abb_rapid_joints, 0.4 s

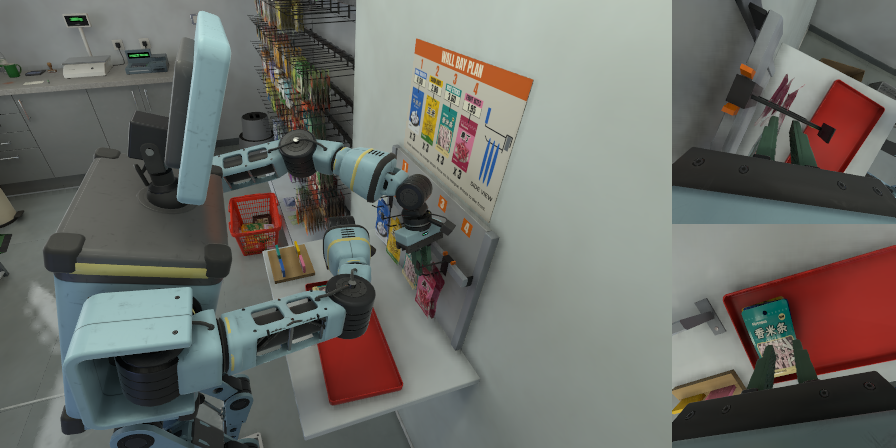R joints 98 -7 -96 72 81 -82 -94, 446 110 880, 0 0 -100, -10 -99 0, 25. L joints 123 -1 -112 53 121 -66 150, 615 -47 1038, 11 -27 -96, -97 -23 -5, 17. Torso joints 463. Base. Camera 207 -622 1674, 24 77 -59, 96 -29 0
T_ROB_R: MoveAbsJ [98.0,-6.6,-95.7,72.1,80.6,-82.2,-94.1], vmax, fine, tool0;
T_ROB_R: g_MoveTo 24.9;
T_ROB_L: MoveAbsJ [123.1,-0.5,-111.9,52.7,120.6,-65.5,149.8], vmax, fine, tool0;
T_ROB_L: g_MoveTo 17.3;
Set_torso [462.6];
Set_base [0.0,0.0,0.0];

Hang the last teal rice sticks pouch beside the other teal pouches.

T_ROB_R: MoveAbsJ [98.0,-6.4,-95.8,72.4,80.4,-82.1,-94.0], vmax, fine, tool0;
T_ROB_L: MoveAbsJ [126.7,0.8,-112.6,54.3,123.4,-67.0,149.6], vmax, fine, tool0;
Set_base [0.2,0.0,0.0];
